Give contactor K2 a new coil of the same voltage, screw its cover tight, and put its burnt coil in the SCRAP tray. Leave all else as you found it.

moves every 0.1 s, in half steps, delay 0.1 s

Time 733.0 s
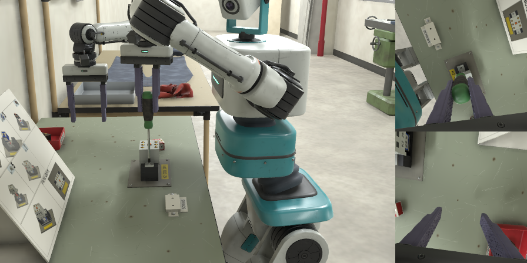C519 R418608596500600500400500492082e466544653 L469587548500600500405500531028e481524474

L502506499502606499500
L502506499501606497500e483534499
L500506500501608497500
L500506500501608497500e485532502
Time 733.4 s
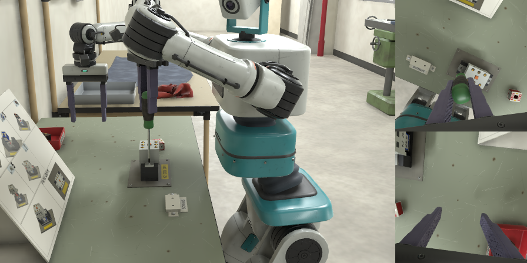C519 R418608596500600500400500492082e466544653 L469587548500600500456500590028e477530474

L502506499501606497500
L502506499501606497500
L501504497501606497500e494514501
L499504498499606498500e500500500
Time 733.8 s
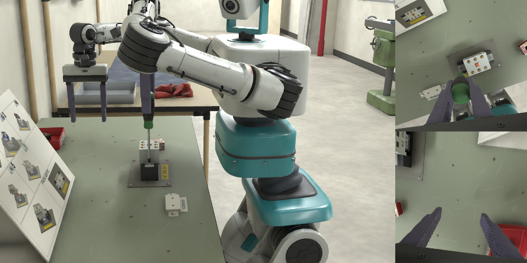C519 R418608596500600500400500492082e466544653 L469587548500600500534500594028e475535475

L500504500499606498500
L499504498499606498500e490524506
L499504498499598498500
L501498497500554500500
